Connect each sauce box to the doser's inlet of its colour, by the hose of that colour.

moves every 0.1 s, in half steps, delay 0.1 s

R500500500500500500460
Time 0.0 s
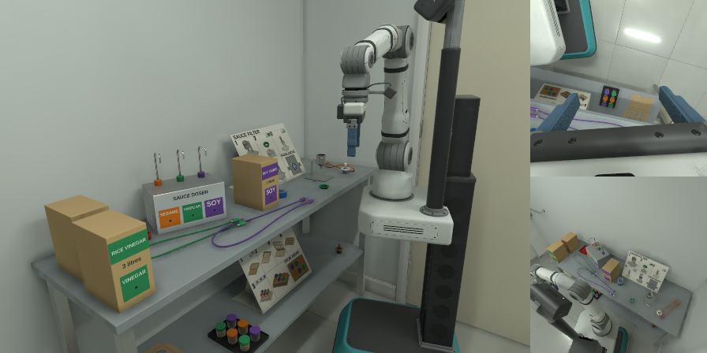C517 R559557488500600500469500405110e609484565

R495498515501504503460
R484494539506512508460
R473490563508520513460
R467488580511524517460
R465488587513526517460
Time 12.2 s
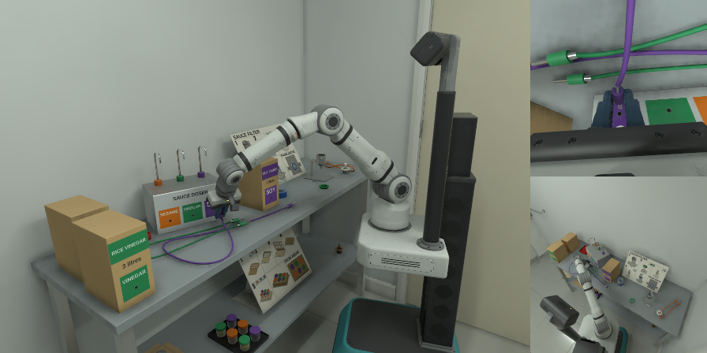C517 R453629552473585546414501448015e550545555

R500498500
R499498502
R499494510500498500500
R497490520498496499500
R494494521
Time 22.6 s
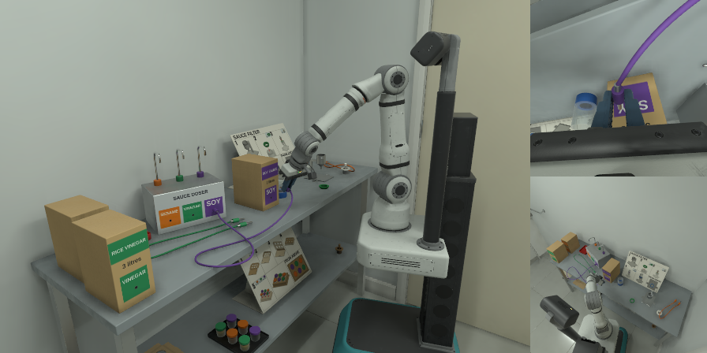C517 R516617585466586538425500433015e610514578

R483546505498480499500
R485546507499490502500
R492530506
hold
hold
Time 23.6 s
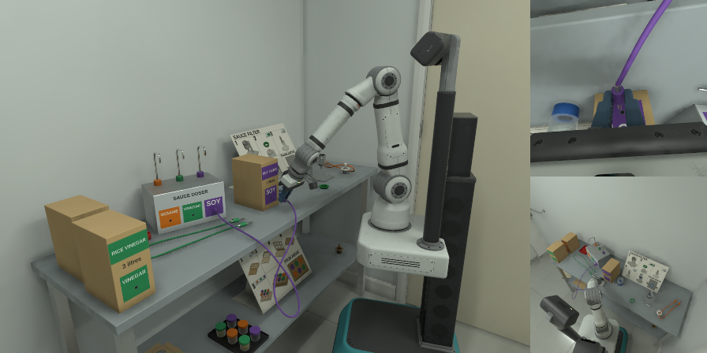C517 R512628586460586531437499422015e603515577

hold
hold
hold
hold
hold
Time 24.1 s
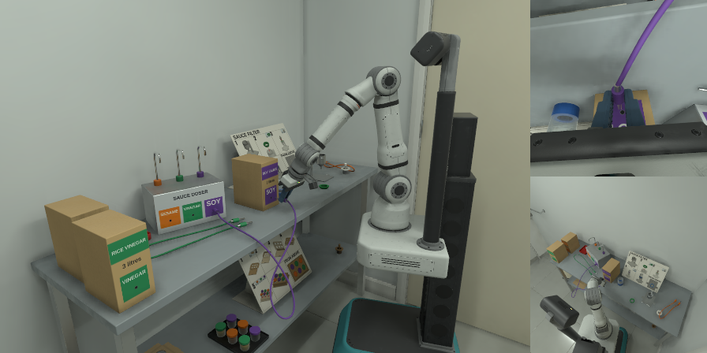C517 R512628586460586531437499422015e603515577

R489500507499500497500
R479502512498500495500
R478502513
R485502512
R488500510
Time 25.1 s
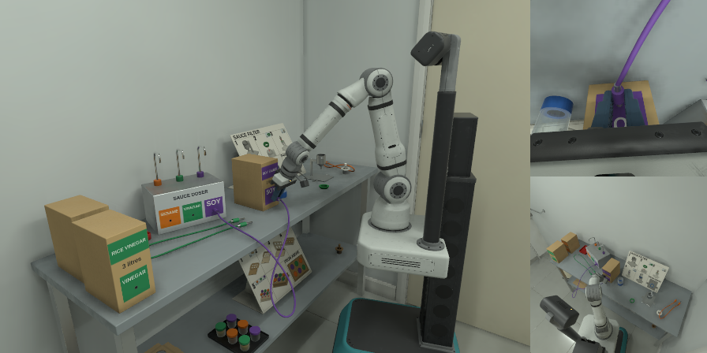C517 R505628591463588530437500423015e596516578

R475500523
hold
R491500507
hold
hold
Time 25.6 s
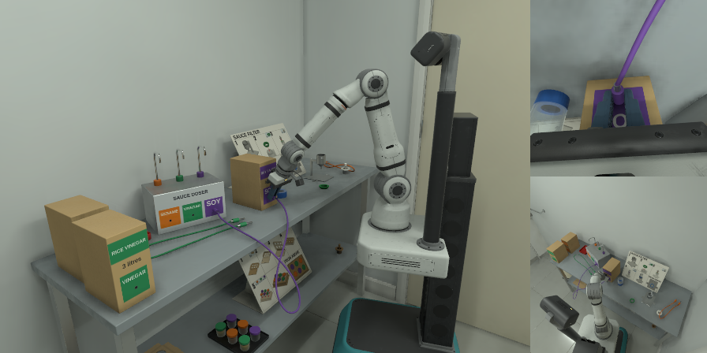C517 R501628594463588530437500423015e593517579

hold
hold
hold
hold
hold
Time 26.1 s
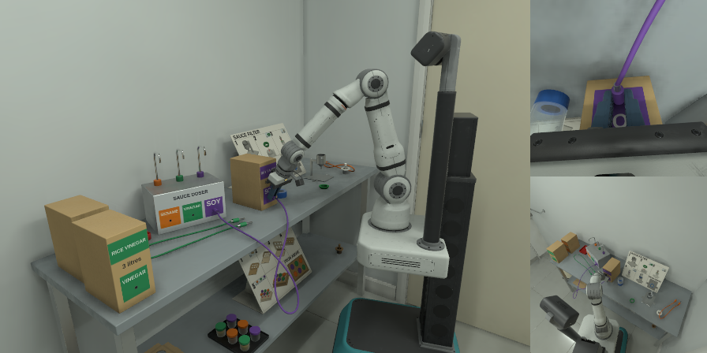C517 R501628594463588530437500423015e593517579

hold
R488500509
R485498514
R485498514
hold
hold
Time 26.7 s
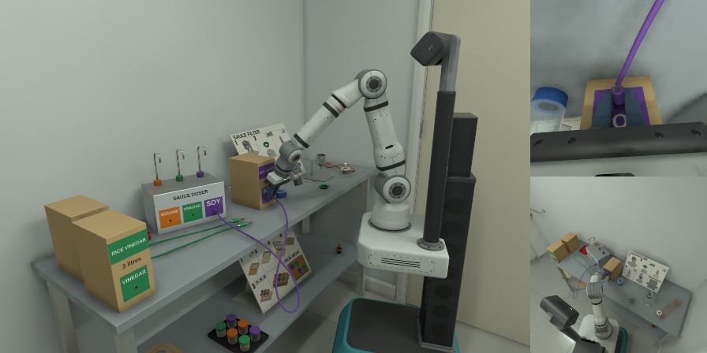C517 R499628595463588530437500422015e592517579

hold
R494498504511500493500
R494498506522500485500
R492498506528500480500
R492498506526498482500
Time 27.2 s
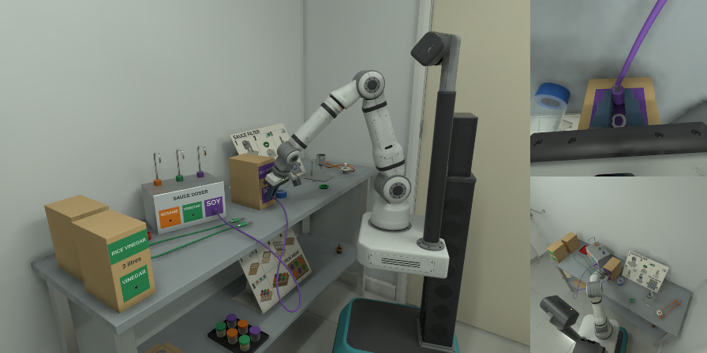C517 R499628596468587537437510423015e589518578

hold
R492498504505500498500
hold
hold
R497498501
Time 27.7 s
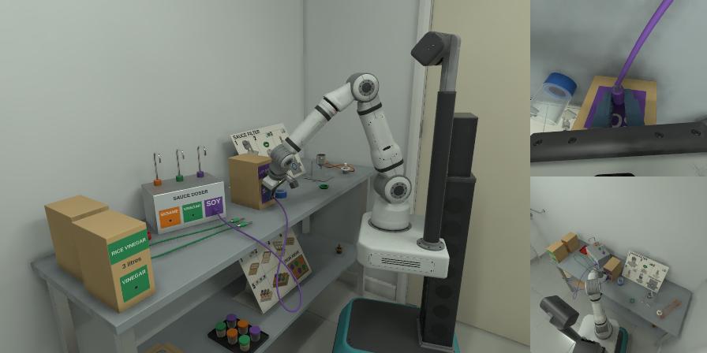C517 R499628596477585547439524425015e584520576

R501498498
R504498495
R506498494
R507498492
hold
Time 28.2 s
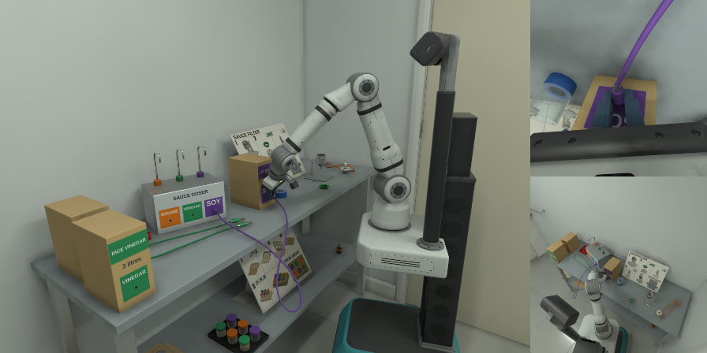C517 R499628596476585547438524425015e585519576

hold
hold
hold
R492498506
R482498515
R479498516
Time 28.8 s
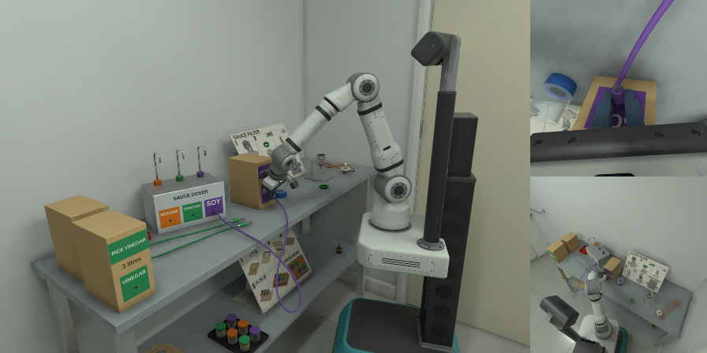C517 R499628596477585547439524425015e584520576

hold
hold
hold
hold
hold
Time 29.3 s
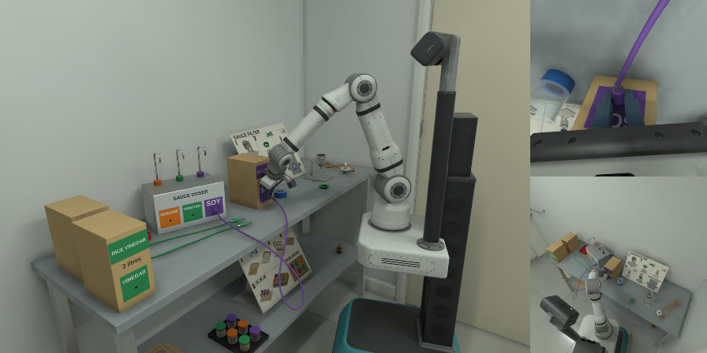C517 R497628597476585547439524425015e583520577

hold
hold
R497498501
R499498502502498501519
hold
hold
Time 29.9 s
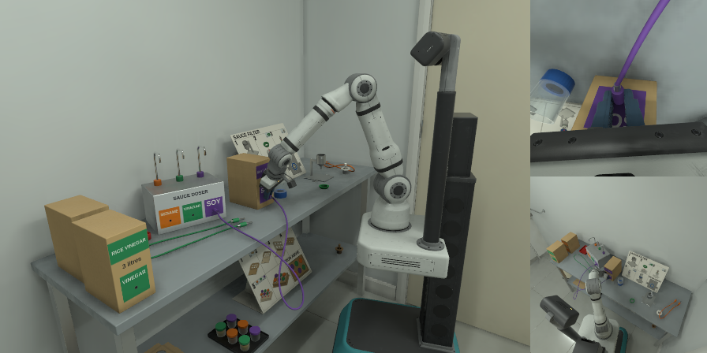C517 R497628597476585547439524425015e583520577

hold
hold
hold
R499496497
R505476485
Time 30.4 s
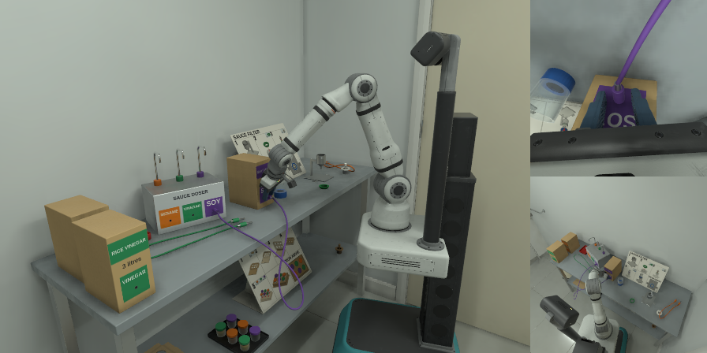C517 R497628598476585547439525425034e583520577

R513452471499502502500
R510444461499512504500
R503452456498524506500
R491468459498532506500
R488480464499536508500
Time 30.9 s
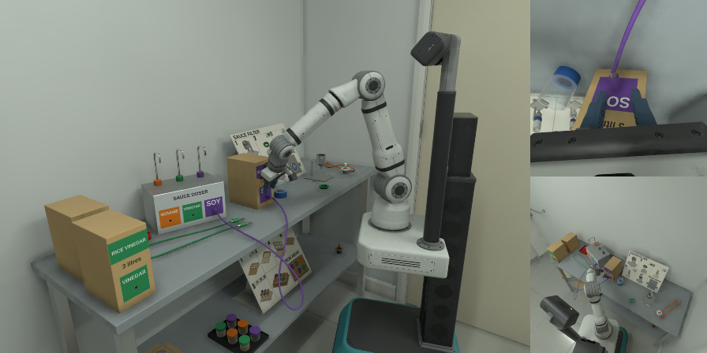C517 R499617590478585549432522430034e589518575

R484488467499538508500
R484490467499538508500
R484490467499536510500
R484490467499536510500
R486488467499536508500
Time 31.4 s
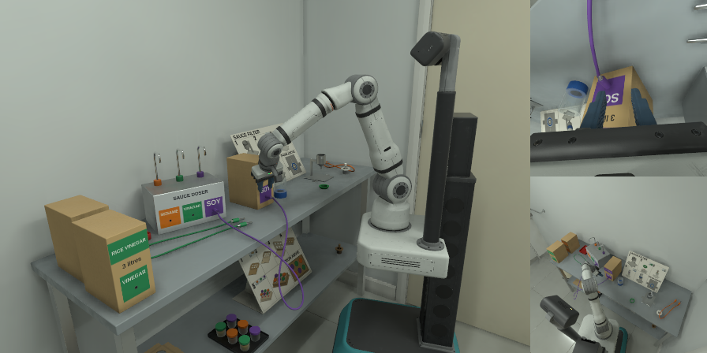C517 R495613580489584553411515458034e581521570

R484488467499536508500
R484490467499538510500
R486490467499538510500
R484490467499536508500
R483492464497536508500
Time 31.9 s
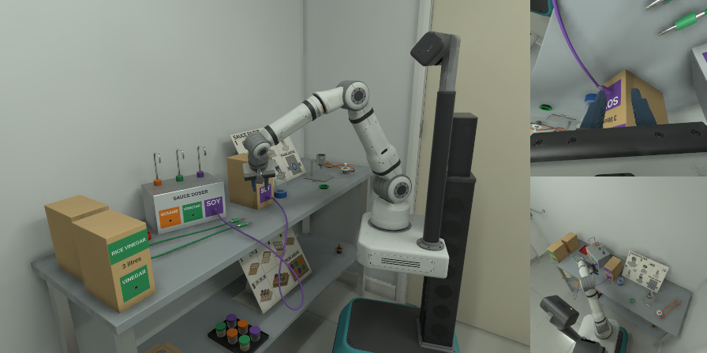C517 R491610571501584554401506492034e572526565

R479500465498538506500
R476506466501538504500
R470516466501538504500
R467522467499538502500
R465528468500538500500
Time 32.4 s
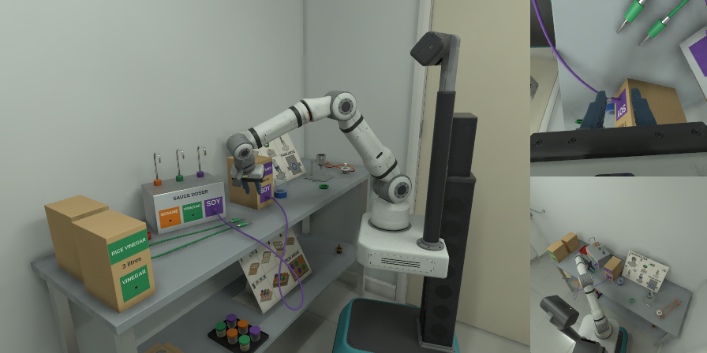C517 R485611561515585551404501527034e560535560

R463530468500536500500
R461530467500536500500
R463530468500538500500
R462530465500538500500
R463528466500536500500
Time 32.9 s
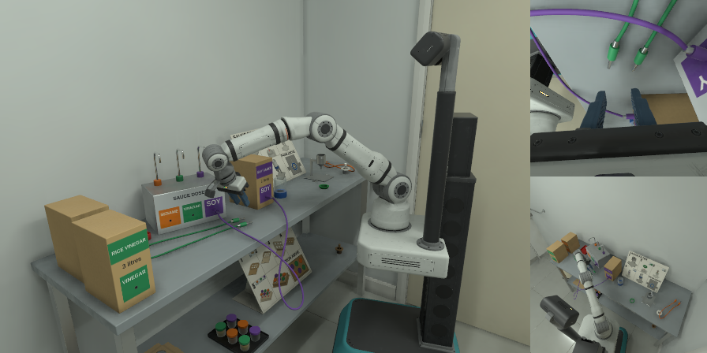C517 R474618552532585542420501559034e543553556

R470524472500530500500
R478520479500524500500
R487510489
R495502496500504500500
hold
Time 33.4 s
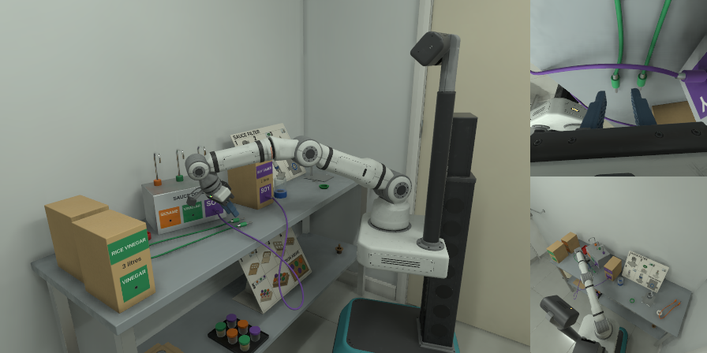C517 R467624545542585533437501577034e531571553

R502500501
hold
hold
R511514506499496504503
R525532513495494507500
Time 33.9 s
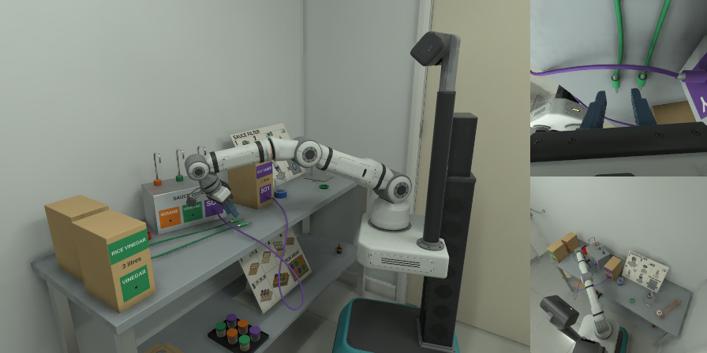C517 R467624545542585533437501578034e531571554

R534540517495494509496
R532544518495496509500
R524542515
R517532512499498502500
R506520506
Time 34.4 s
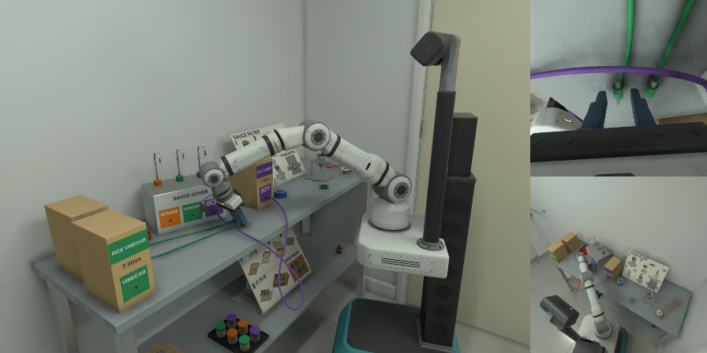C517 R475635549535588531434500575032e539557557

hold
hold
R500498500500500500468
hold
hold
hold
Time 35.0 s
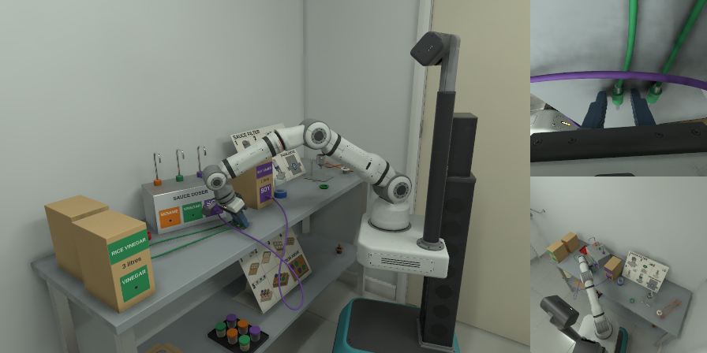C517 R475637550535588532433499574030e539556557

hold
hold
R500496500
R500472500500496500500
R498446499501492498500
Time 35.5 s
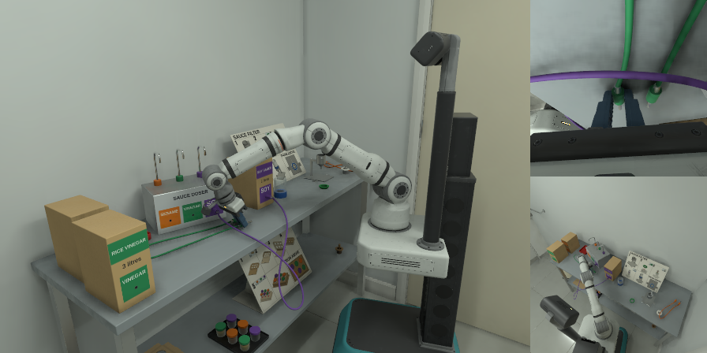C517 R475637550535588532433499574015e539556557

R494434498503482497500
R491438501506474494500
R491448501506474494500
R492462499506480496500
R496478499503488499500
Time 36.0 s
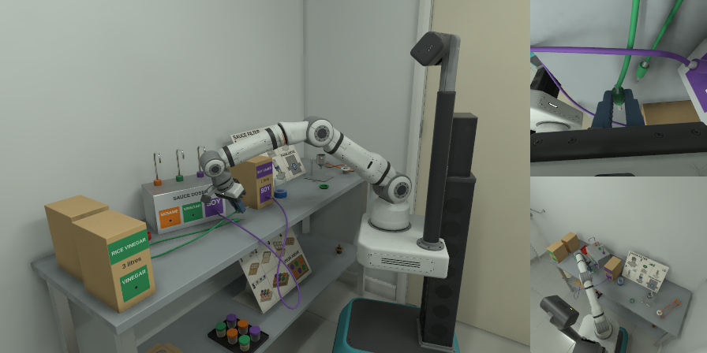C517 R474622550532586540421500562015e542554555

hold
hold
R500498500500500500500
R500498500
hold
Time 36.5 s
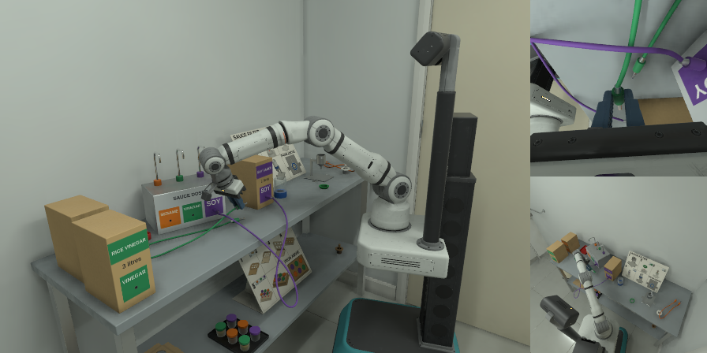C517 R473619550530585543418500558015e542554554

hold
hold
hold
hold
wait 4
R494490498500490500500
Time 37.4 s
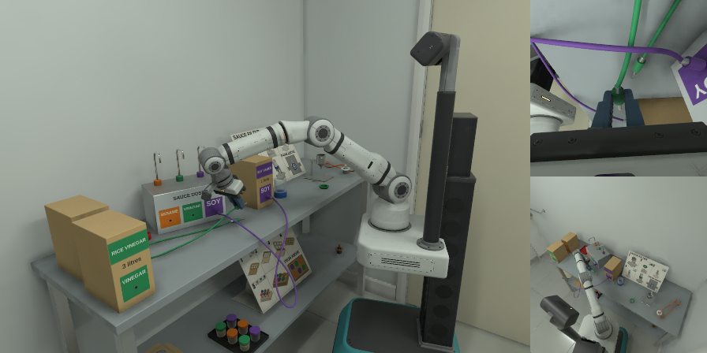C517 R473619550530585543418500558015e542554554

R487482495500478500500
R483474494499470502500
R479472493499466502500
R478470490500464500500
R476470489500462500500
